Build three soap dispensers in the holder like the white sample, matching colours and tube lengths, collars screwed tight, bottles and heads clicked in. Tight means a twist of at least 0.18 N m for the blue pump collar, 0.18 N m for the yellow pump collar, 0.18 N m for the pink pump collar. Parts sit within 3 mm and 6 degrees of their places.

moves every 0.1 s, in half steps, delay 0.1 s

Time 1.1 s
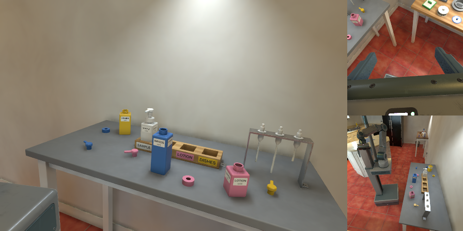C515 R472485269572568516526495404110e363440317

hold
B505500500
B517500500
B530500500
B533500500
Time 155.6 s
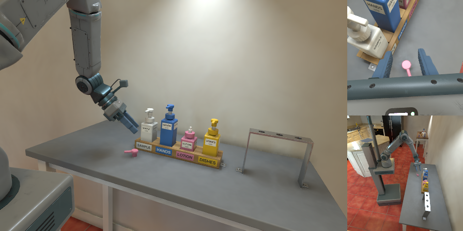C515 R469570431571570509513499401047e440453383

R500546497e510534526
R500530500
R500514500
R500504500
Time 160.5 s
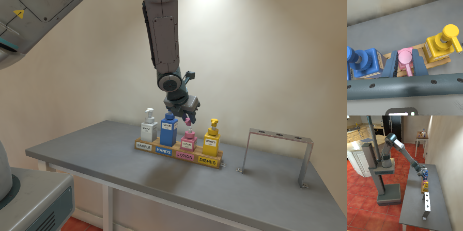C515 R521551436538570560584500446025e480447342

R512510517
R508514512
R505514507
R500514503
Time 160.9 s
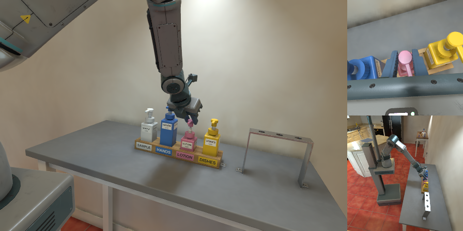C515 R523554439538570560584500446025e482450344

R500516500500498500500
R498518499
R498522499
R500524500
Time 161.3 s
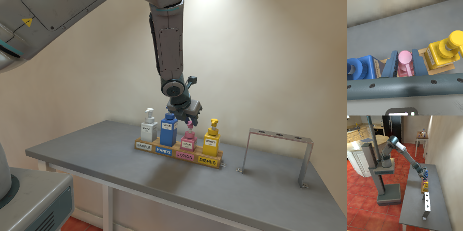C515 R523555439538570561585500447025e484451344

R500526500
R500530500
R500536500
R500538500
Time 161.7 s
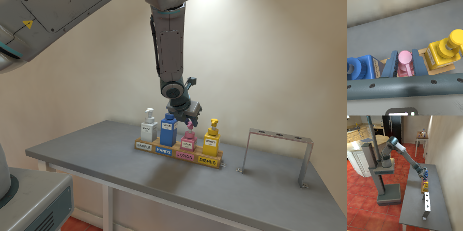C515 R523557438539569561585500447025e486453343

hold
R498526499
R500520500
R500512500
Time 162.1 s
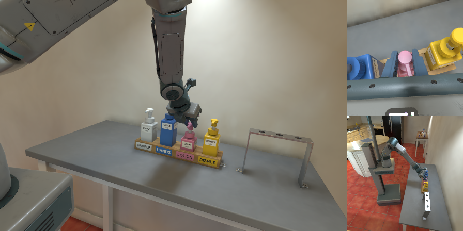C515 R523557439539569561585500447025e486453343

R500508500
R500504500
hold
hold
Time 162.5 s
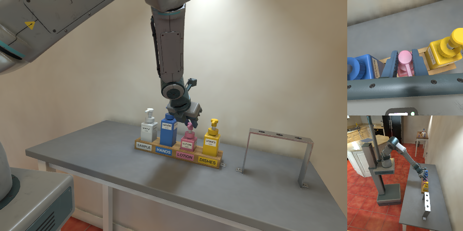C515 R523557439538570561585500447025e485452344

R498502499500500500517
R498496499
R498476499499500502500
R498450499
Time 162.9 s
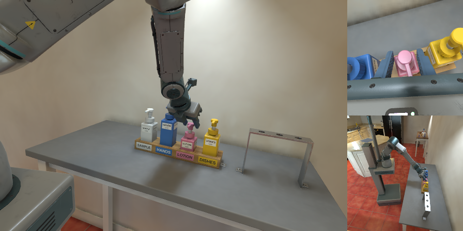C515 R523555439538570560585500447042e483451344

R498426496
R497408495
R493398492
R488396486
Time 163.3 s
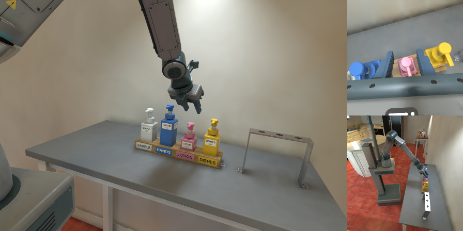C515 R522536437538570560585500447042e467438343

R480408474
R472428465500502500500
R472460465
R477486471
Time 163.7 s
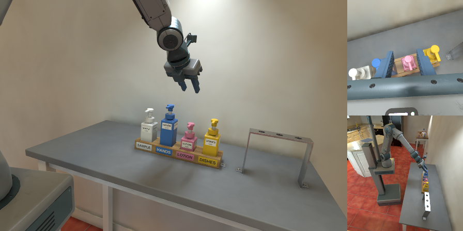C515 R516520431538570561585500447042e449429339

R490500484
R497502495
hold
hold
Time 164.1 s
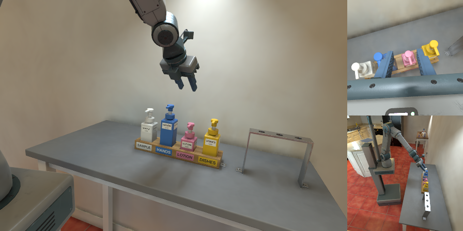C515 R515520429538570560584500446042e447428338

hold
hold
hold
hold
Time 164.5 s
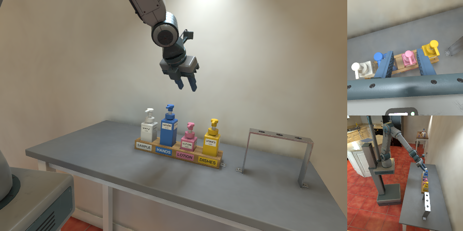C515 R515520429538570560585500447042e447428338

hold
hold
hold
hold
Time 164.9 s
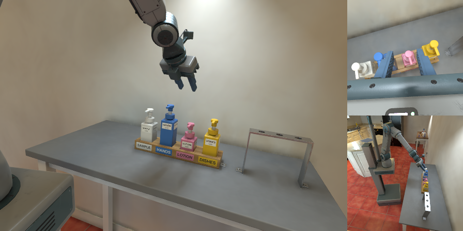C515 R515520429538570560585500447042e447428338

done
